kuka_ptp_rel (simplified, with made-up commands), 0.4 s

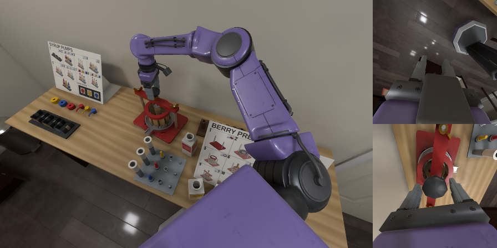R joints 114 21 45 61 -26 -87 7, 639 -216 242, 0 0 -100, -68 73 0, 70. L joints 123 85 72 113 -35 -128 35, 420 399 324, 0 0 -100, -64 -77 0, 42. Torso joints 799. Base. Head -34 54. Camera 110 -41 725, 48 -33 -81, -56 -83 0

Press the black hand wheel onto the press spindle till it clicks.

R: PTP_REL {A1 9.12, A2 2.91, A3 -0.74, A4 3.75, A5 5.41, A6 -7.73, A7 2.53}
L: PTP_REL {A1 0.06, A2 0.04, A3 0.02, A4 0.13, A5 0.08, A6 -0.10, A7 0.16}
